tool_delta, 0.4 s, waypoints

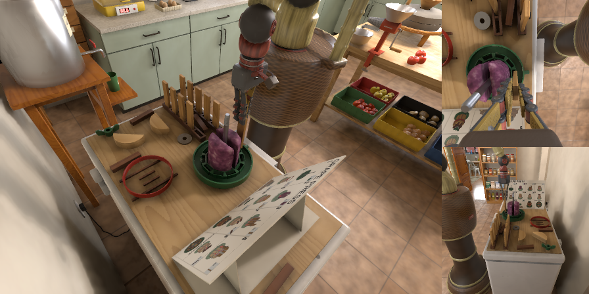R 98 468 575, 1 100 1, 75 -1 66, 11. Base. Camera 674, 4 73 68, 100 -6 0

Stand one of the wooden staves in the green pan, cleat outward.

R500498503500499501489 B500500500
